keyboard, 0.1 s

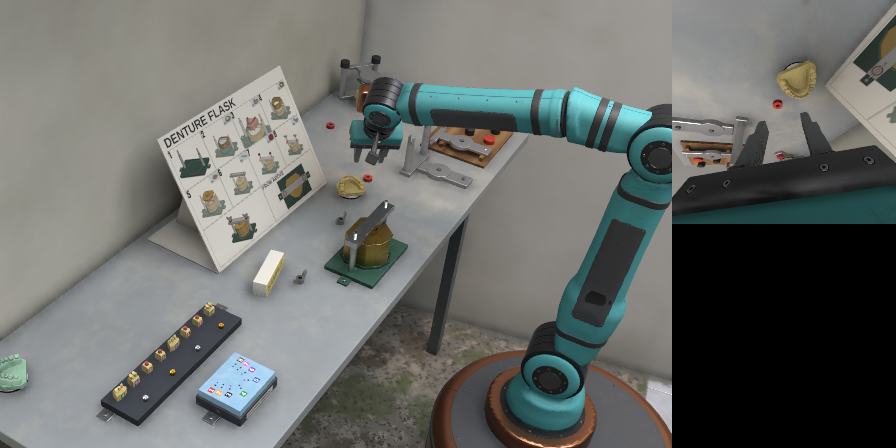R 162 1038 1673, -5 89 46, -100 -1 -9, 46. Camera 1142, 5 59 80, 100 -8 0

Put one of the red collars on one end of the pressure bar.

> f6 w10 e6
